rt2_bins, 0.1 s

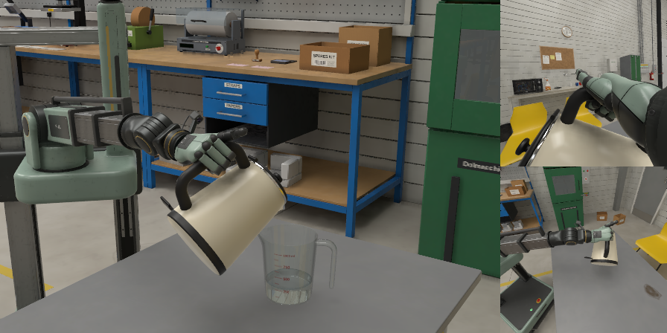R 787 424 313, 41 73 -54, 83 -6 55, 0, tips 65 95 79, 22 35 63, 5 36 55, -12 36 54. Camera 1891 243 662, -94 17 -29, 18 98 0

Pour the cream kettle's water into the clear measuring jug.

0 125 118 125 142 131 131 254 128 128 128 128 128 128 128 128 128 128 128 128
